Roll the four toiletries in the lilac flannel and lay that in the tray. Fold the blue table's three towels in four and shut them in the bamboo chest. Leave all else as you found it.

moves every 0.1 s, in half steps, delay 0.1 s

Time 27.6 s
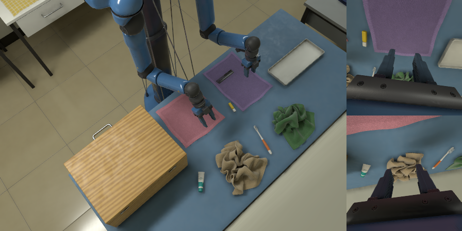C564 R526863411537583459578497563050e441834482 L586861486508599489583499556040e529834546

R487492436503532503500 L473498461
R487492436501532502500 L473498461500502500500
R486492438501534504500 L473498461
R484492437503534505500 L474498460498502501500
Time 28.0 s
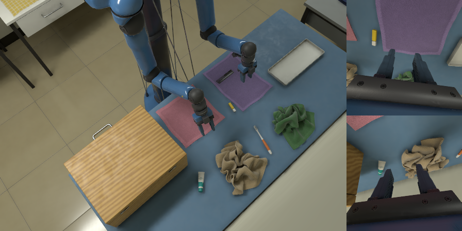C564 R523861397524585453591498541050e449833475 L580861478508599489583499555040e529833543

R485494434503532505500 L474498460498504501500
R485494427503532503500 L473500461
R482496422501528502500 L473500461500502500500
R482496416502524501500 L473498461
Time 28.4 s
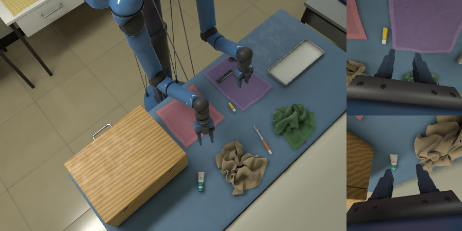C564 R519860381509587451598500518050e458831465 L574861469508599488584500554040e530833539

R479496411502524501500 L473498461500502500500
R478498409502524501500 L476498460
R478498407502522501500 L475498462500502500500
R478498407502522501500 L473498461
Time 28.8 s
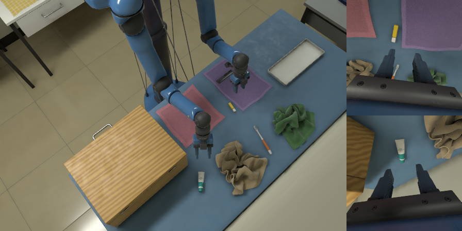C564 R514860361500588452600500500050e465825452 L568861460508599488585500553040e530832535

R478498407501522498500 L473500461500502500500
R480498414501520498500 L475498464499504502500
R488498447500512500500 L484498477
hold
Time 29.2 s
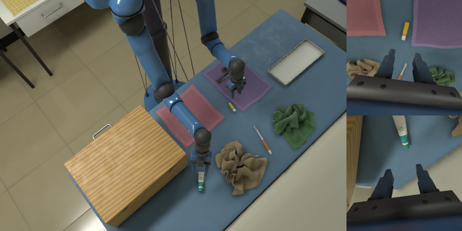C564 R510859342493588454599500484050e470816437 L563861452507599488586500551040e531830529

R501498502500500500500 L499498502498500499500
R501496504
hold
hold
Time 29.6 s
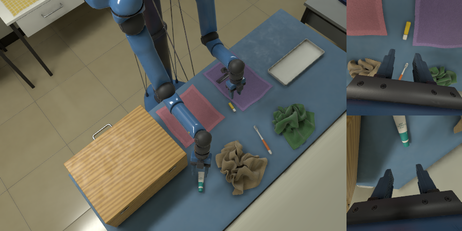C564 R510859342492588454599500483050e470814435 L563860452507599488586500551040e530830529

hold
R501502498
hold
hold
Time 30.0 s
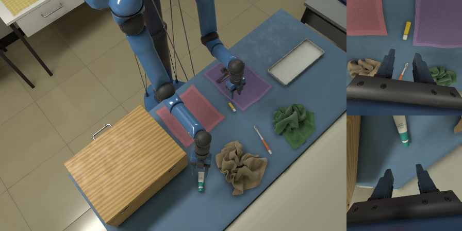C564 R510860341492588454599500484050e470814435 L563861452507599488586500551040e530830529

hold
R500502500 L500504500
R500514500e500514500 L500516500e500514500
R500530500e500532500 L500530500e500532500
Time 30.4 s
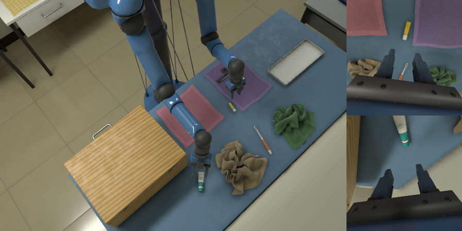C564 R510860341493588454599500484050e471814435 L563861452507599488586500551040e530830529

R500544500e500542500 L500542500e500542500
R500552500e500542500 L500552500e499542502
R500548500e500540500 L500548500e499540502
R500538500e500540500 L500538500e500540500
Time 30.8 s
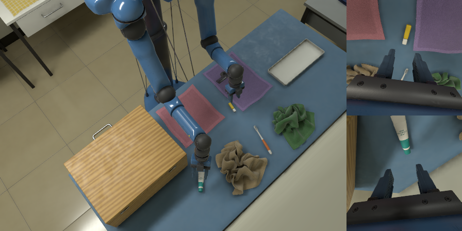C564 R510871341492588454599500483050e470822435 L563872452507599488586500551040e530838529

R500536500e500540500 L499536502e501540498
R500538500e500540500 L499538502e500540500
R500538500e500540500 L500538500e501540498
R500538500e500540500 L500538500e501540498
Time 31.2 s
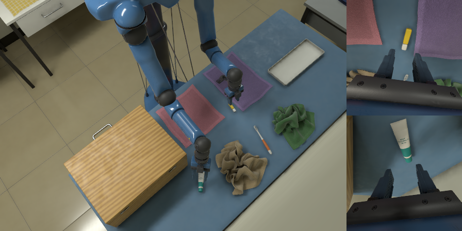C564 R510879341492588454599500484050e470831435 L563880452507599488586500551040e530847530

R500532500e500540500 L500532500e501540496
R500516500e500530500 L500516500e501528496
hold
R499498502
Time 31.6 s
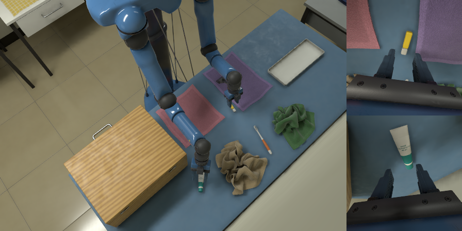C564 R510885341493588454599500484050e471839435 L563886452507599488586500551040e530855529

hold
hold
R500504500 L499504502502500501495
R503520497500498500500 L499518502507502504500
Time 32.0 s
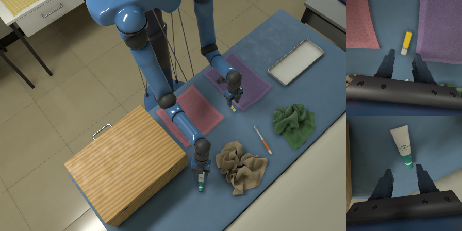C564 R510885341493588454599500484050e471839435 L563886452507599488586500551040e530855529

R508534494500496500497 L499534502512506508490
R509542490500496500500 L501542504516508509500
R508540492500496500500 L501540504516506509500
R505534495 L501532504
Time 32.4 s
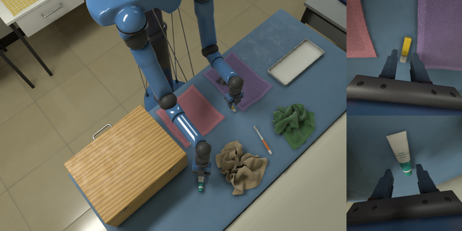C564 R511892340493588454599500486050e471838434 L563893453501600498588500547030e532854526

R502526499 L501524502
R500520500 L499522502500500500500
R498518499 L498518499
R498512499 L498510499
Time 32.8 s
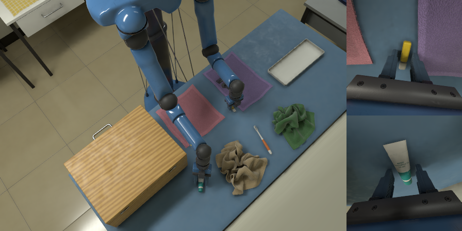C564 R512898339494588454599500487047e472837433 L563899453500600500589500546030e532854526

R500504500 L500504500
hold
hold
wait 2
R499498502
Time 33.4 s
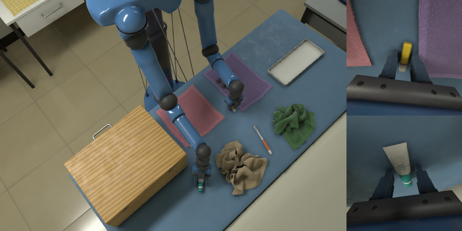C564 R512899339494588454599500487047e472837433 L563900453500600500589500546030e532854526

hold
hold
R500498500
hold
hold
R500500500500500500497 L500500500500500500497
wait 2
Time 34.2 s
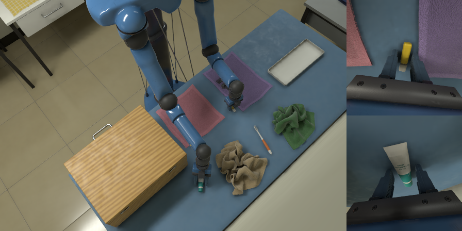C564 R512899339494588454599500487047e472837433 L563900453500600500589500546030e532854526

R500498500500500500497
L500498500500500500497
R500498500500500500497
L500500500500500500497
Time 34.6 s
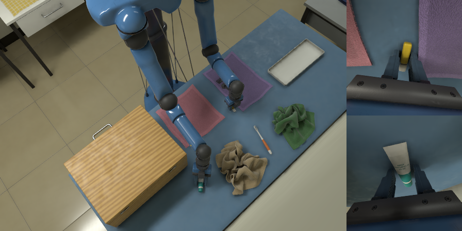C564 R512899339494588454599500487041e472837433 L563900453500600500589500546024e532854526

R499500502500500500497
L499498502500500500497
R500500500500500500497 L499498502
L500500500500500500497
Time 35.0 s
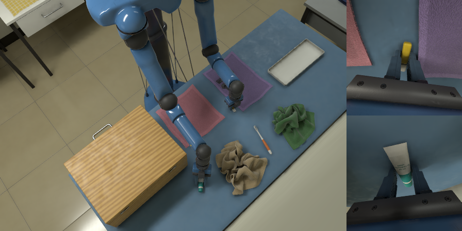C564 R512899339494588454599500487035e472837433 L563900453500600500589500546018e532854526

R500498500500500500497
L500500500500500500497
R500500500500500500497
hold
hold
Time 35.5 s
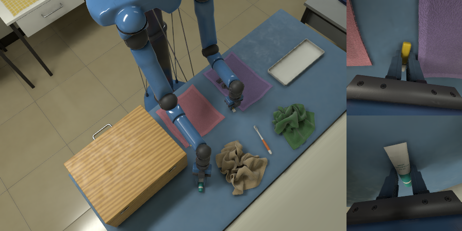C564 R512899339494588454599500487029e472837433 L563900453500600500589500546016e532854526

hold
R500500500500500500497
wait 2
R500476508 L502490507
R502452517 L505478512
R505446526 L507476519
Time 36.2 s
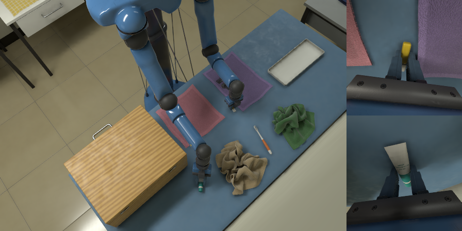C564 R512897340494588454599500487028e472838434 L563899454500600500589500546016e532854526

R506454537500498500500 L508478525500502500500
R510462546500486500500 L507484533500514500500
R514468556499472502500 L510488540500526500500
R517476565500466500500 L512492545498532499500
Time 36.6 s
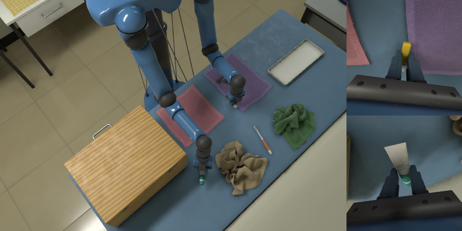C564 R514886348496588453600500491028e470842440 L565894459500600500591500542016e532855529

R519480574500466500500 L511496549498532499500
R520482578500466500500 L512496553500532500500
R521484581500466500500 L512496555500532500500
R519486580500466500500 L512498555498532499500
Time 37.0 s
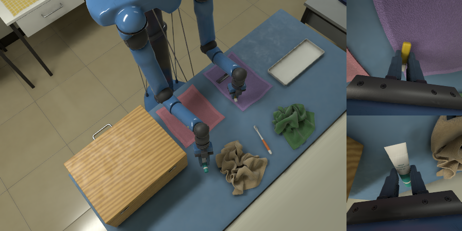C564 R518882363508588454598500517028e465850451 L568893469500600499598500519016e530857537

R520486578500464500500 L512498553498532499500
R520488578502464501500 L514498554500532500500
R518490576502466501500 L512498553500530500500
R516494571500468500500 L512498555498530499500
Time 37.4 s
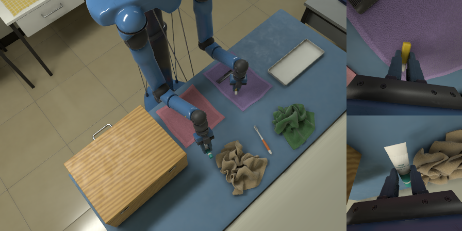C564 R522878381520588457590500543028e460854461 L571892481499600497600501495016e527859545

R515498566500468500500 L510498555499532498500
R513500566502466501500 L507500556501532498500
R512502563502468501500 L507502556502532499500
R512504561500468500500 L507502558502532499500
